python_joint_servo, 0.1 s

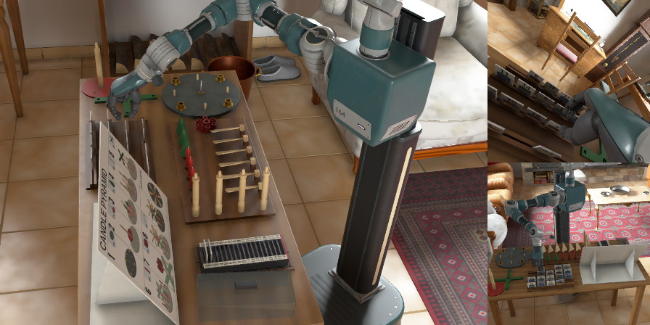R joints 65 94 -77 105 55 -49 55, 480 -508 98, 6 -3 -100, 88 -46 7, 20, tips 15 29 125, 24 65 125, 7 64 125, -10 40 66, -21 39 60. Torso joints 608. Base. Camera 1134 878 1155, -48 -61 -63, -81 59 5
arm.servo_j([1.134, 1.642, -1.344, 1.841, 0.958, -0.862, 0.959])
arm.gripper.move(0.020)
arm.move_thumb(0.015, 0.029, 0.125)
arm.move_index(0.024, 0.065, 0.125)
arm.move_middle(0.007, 0.064, 0.125)
arm.move_ring(-0.010, 0.040, 0.066)
arm.move_little(-0.021, 0.039, 0.060)
torso.move(0.608)
base.move(0.000, 0.000, 0.000)

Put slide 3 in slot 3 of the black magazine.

arm.servo_j([1.112, 1.632, -1.363, 1.831, 0.920, -0.835, 1.000])
arm.move_little(-0.021, 0.040, 0.059)
